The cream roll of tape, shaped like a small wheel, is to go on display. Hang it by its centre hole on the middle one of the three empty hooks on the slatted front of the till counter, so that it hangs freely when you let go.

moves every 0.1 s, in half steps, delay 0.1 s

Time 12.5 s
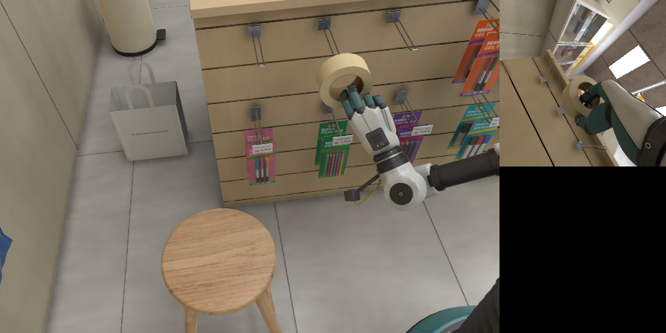C551 R545663428490500600450414495016t515532623i524563625m506562624r490543556l478541551e632644378

hold
hold
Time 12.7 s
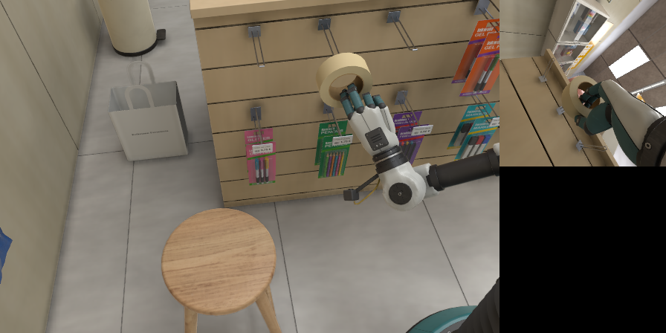C551 R545662428491500600450414496016t515532623i524563625m506562624r490543556l478541551e632644378

hold
R501498514
R500500532
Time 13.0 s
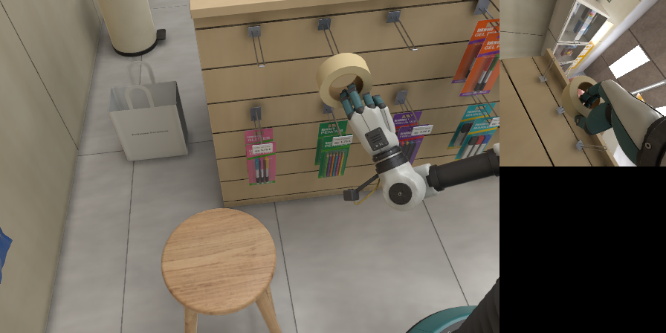C551 R545663428491500600450414496016t515532623i524563625m506562624r490543556l478541551e632644377

R497500549
R495498557
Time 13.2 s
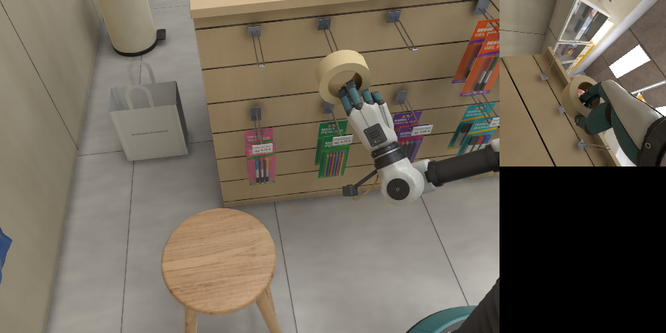C551 R545663432491500600450414496016t515532623i524563625m506562624r490543556l478541551e631643379

R493496561
R494496559
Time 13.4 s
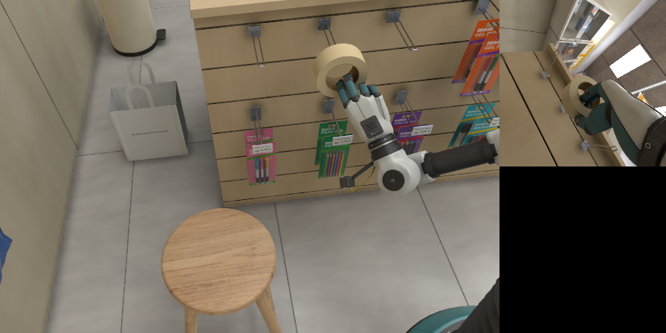C551 R544663439491500600450414496016t515532623i524563625m506562624r490543556l478541551e629642382

R496498555
R497502549
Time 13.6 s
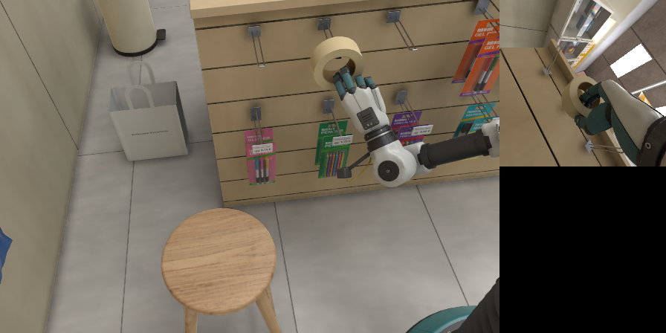C551 R544664445491500600450414496016t515532623i524563625m506562624r490543556l478541551e627641385

R497506537
R498510529
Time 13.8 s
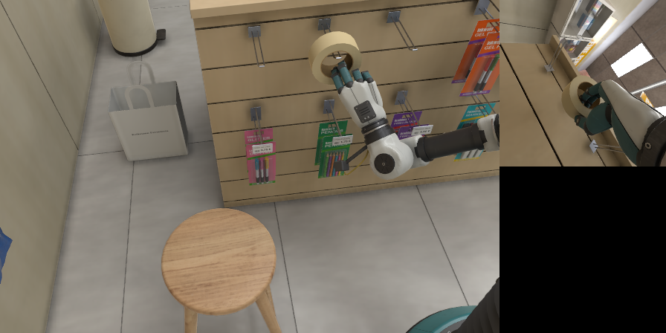C551 R543664450491500600450414496016t515532623i524563625m506562624r490543556l478541551e625640386

R501510519
R500508512
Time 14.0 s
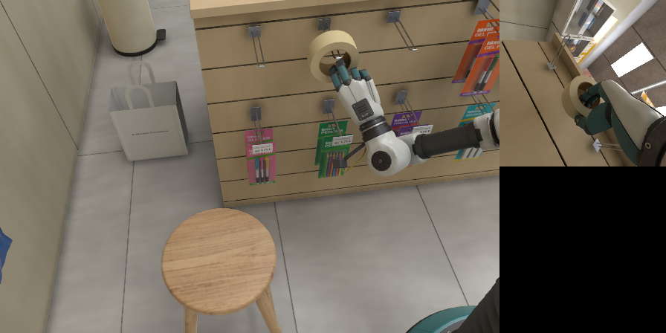C551 R543666453491500600450414496016t515532623i524563625m506562624r490543556l478541551e623640387

R501502505
hold
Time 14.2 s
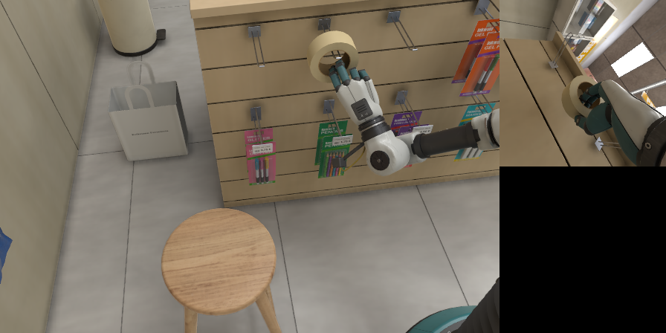C551 R543667454491500600450414496016t515532623i524563625m506562624r490543556l478541551e621641387

hold
hold
R501498498t503516495i498491497m500493497
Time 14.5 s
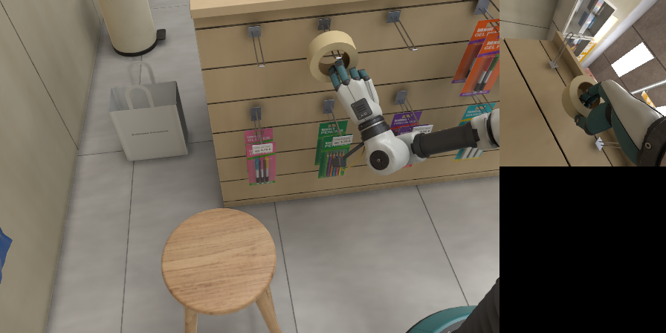C551 R543667454491500600450414496016t515532623i524563625m506562624r490543556l478541551e621641387

Rt500499500i500499500m500499500
Rt500498500i500502500m500502500
